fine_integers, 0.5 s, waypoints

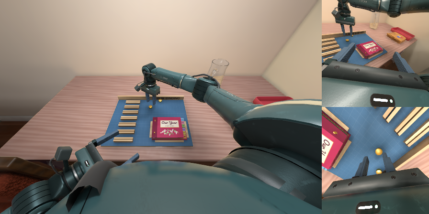R 583 -208 850, -7 5 -100, 88 47 -3, 40. L 295 3 983, 32 -93 -20, -95 -33 1, 110. Base. Head -27 46. Camera 101 -36 1331, 62 -31 -72, -45 -89 0
58263,-20763,85003,-15768,-26203,-152,3988,29532,251,98297,16237,-11520,13157,11000,0,0,0,-4665,8106

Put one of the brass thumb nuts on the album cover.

59499,-20149,83114,-15003,-27646,-94,3988,29536,259,98294,16235,-11520,13157,11000,-9,2,0,-4646,8105
